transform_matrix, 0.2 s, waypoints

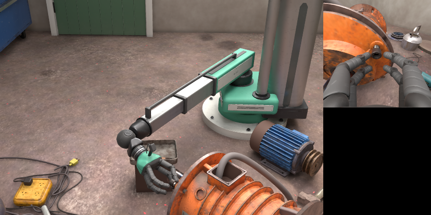R 391 896 265, -69 65 -32, 66 75 9, 28, tips 18 -22 147, 18 22 147, -18 22 146, -18 -20 146. Camera 349 1907 1184, 6 -86 -51, -100 -6 -1
matrix: -0.298 0.660 -0.689 0.391 0.147 0.745 0.650 0.896 0.943 0.092 -0.319 0.265; gripper: 0.028; thumb: 0.018 -0.022 0.147; index: 0.018 0.022 0.147; middle: -0.018 0.022 0.146; ring: -0.018 -0.020 0.146

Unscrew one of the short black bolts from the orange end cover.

matrix: -0.053 0.717 -0.695 0.384 0.394 0.654 0.646 0.893 0.918 -0.239 -0.317 0.265; gripper: 0.023; thumb: 0.018 -0.017 0.147; index: 0.018 0.017 0.147; middle: -0.018 0.017 0.146; ring: -0.018 -0.017 0.147
